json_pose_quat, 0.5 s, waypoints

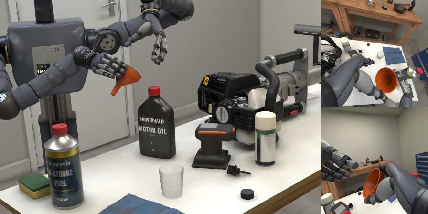R 481 245 327, 50 74 -45, 83 -25 50, 87, tips 14 -4 124, 21 100 125, 4 96 125, -12 94 122, -27 95 107. L 460 305 385, 29 -65 -70, -67 -67 34, 96, tips 15 12 123, 21 -102 125, 4 -106 125, -13 -107 122, -28 -104 102. Camera 2167 42 740, -94 17 -30, 20 98 -5
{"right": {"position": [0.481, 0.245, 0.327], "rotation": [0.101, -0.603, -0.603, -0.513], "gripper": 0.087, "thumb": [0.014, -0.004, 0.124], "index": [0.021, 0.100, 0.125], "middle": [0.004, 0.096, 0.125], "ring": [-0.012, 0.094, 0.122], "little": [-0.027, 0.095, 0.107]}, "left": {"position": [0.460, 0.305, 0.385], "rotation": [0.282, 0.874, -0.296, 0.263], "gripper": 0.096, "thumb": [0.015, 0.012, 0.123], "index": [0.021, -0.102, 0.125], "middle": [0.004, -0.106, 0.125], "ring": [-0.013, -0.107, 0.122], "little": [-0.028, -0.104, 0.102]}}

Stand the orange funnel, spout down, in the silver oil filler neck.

{"right": {"position": [0.480, 0.246, 0.328], "rotation": [0.100, -0.602, -0.603, -0.514], "gripper": 0.072, "thumb": [0.016, 0.007, 0.126], "index": [0.020, 0.091, 0.127]}, "left": {"position": [0.459, 0.305, 0.385], "thumb": [0.016, 0.012, 0.123], "index": [0.021, -0.105, 0.125], "ring": [-0.013, -0.106, 0.121]}}
